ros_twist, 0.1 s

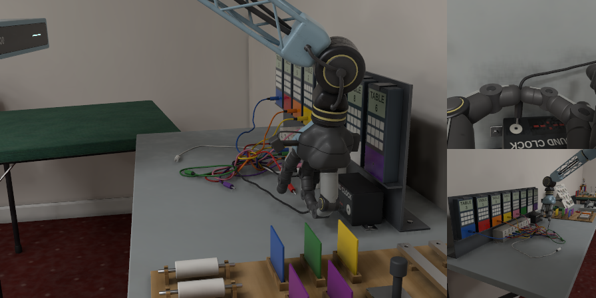R 825 -269 35, -11 15 -98, -23 96 17, 0, tips 0 -13 158, 30 95 176, 0 7 161, -30 95 176. Base. Camera 704 -1193 411, -5 96 -27, 100 4 -3

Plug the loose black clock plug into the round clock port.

twist: {linear: {x: 0.044, y: 0.009, z: -0.011}, angular: {x: 0.00, y: 0.00, z: 0.00}}
gripper: {position: 0.000}
thumb: {thumb_x: 0.000, thumb_y: 0.000, thumb_z: 0.000}
index: {index_x: 0.000, index_y: 0.000, index_z: 0.000}
middle: {middle_x: 0.000, middle_y: 0.000, middle_z: 0.000}
ring: {ring_x: 0.000, ring_y: 0.000, ring_z: 0.000}
cmd_vel: {linear: {x: 0.000, y: 0.000}, angular: {z: 0.00}}
